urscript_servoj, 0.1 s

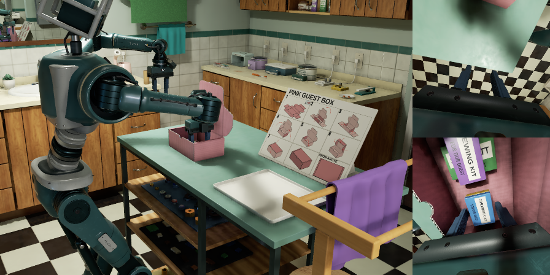R joints 77 20 -90 85 -102 84 -22, 484 -52 31, 1 0 -100, 100 -5 1, 61. L joints 117 49 -116 94 -73 85 -51, 487 276 197, -1 0 -100, -100 2 1, 44. Torso joints 413. Base. Camera -438 -1459 641, 53 78 -32, 83 -56 0
servoj([1.3498, 0.3468, -1.5773, 1.4793, -1.7784, 1.4670, -0.3754]) # right
rq_move(113) # right
servoj([2.0374, 0.8579, -2.0166, 1.6324, -1.2697, 1.4848, -0.8943]) # left
rq_move(154) # left
set_torso([0.413])
set_base([0.000, 0.000, 0.0000])

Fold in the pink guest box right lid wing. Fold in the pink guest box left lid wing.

servoj([1.3644, 0.3510, -1.5683, 1.4901, -1.7659, 1.4830, -0.3726]) # right
servoj([2.0352, 0.8367, -2.0094, 1.6227, -1.2629, 1.4869, -0.8833]) # left
